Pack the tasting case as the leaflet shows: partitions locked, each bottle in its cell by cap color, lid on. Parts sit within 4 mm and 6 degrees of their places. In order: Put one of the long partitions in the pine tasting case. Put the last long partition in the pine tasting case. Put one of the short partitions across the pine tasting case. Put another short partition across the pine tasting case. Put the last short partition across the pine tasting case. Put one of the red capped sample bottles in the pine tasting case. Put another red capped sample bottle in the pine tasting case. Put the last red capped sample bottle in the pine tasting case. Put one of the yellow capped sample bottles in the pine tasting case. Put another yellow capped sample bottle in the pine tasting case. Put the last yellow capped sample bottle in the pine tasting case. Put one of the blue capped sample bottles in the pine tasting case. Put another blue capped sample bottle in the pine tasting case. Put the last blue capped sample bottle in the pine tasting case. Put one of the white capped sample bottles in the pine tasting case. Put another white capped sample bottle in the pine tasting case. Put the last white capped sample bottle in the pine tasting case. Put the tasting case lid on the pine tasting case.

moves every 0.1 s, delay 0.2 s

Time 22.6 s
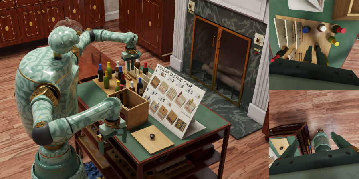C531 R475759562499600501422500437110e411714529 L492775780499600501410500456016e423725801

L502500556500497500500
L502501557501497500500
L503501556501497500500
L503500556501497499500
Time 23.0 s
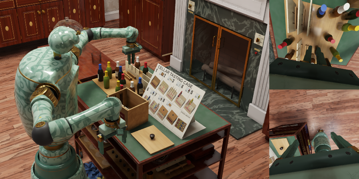C531 R475759562499600500422500437110e411714529 L493776804499600500412499452016e420724802

L503500555501498499500
L503502550501498499500
L503505542
L502511528
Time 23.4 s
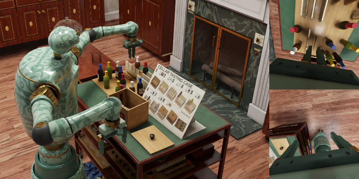C531 R475759562499600500422500437110e411714529 L493776827499600500414499449016e426725800

L501515515
L501514505
L501509501
L501505499
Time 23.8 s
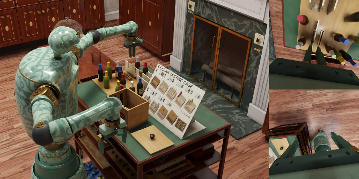C531 R475759562499600500422500437110e411714529 L494781835499600501414500449016e431727799

hold
hold
hold
hold
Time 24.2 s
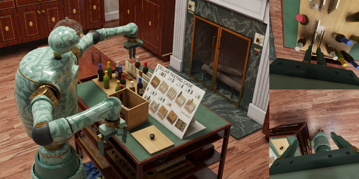C531 R475759562499600500422500437110e411714529 L494783835499600501414500449016e431728799

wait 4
L500511500
L500523500
L500533501500500501500
L500536501e505506496
L500532500
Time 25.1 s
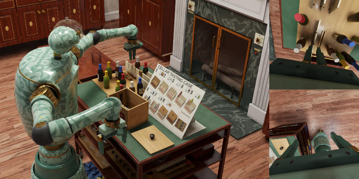C531 R475759562499600500422500437110e411714529 L494789835499600501414500449016e432730798

L500524500
L499513500
hold
hold
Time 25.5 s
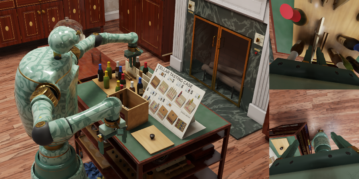C531 R475759562499600500422500437110e411714529 L494802835498600501414499449016e434732797

L500499500500499500484
L500500500
L500500500500500500500
hold
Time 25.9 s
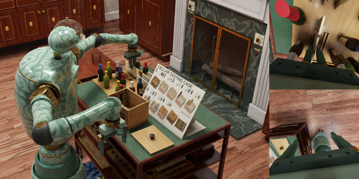C531 R475759562499600500422500437110e411714529 L494802835498600501414499448005e434732797

hold
hold
L500491500
L499480500
L499468500
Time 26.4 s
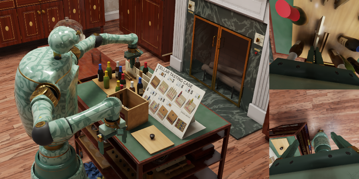C531 R475759562499600500422500437110e411714529 L494801835498600501414499449004e434732797

L499461500
L499454499
L499449498
L499448492500501500500
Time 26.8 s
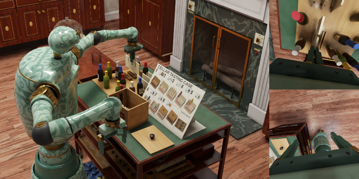C531 R475759562499600500422500437110e411714529 L494785835499600501414499448004e431727799

L499453483
L499465468
L499479455499499501500
L498490448499498501500
